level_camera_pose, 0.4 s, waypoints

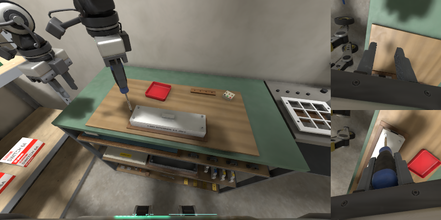R -127 209 287, 0 100 0, -46 0 89, 29. L -339 282 324, 0 100 0, 19 0 98, 33. Base. Head 0 50. Camera 451, 0 77 64, 100 0 0
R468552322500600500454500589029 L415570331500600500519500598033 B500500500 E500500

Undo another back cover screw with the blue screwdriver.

R468560322500600500451500587000
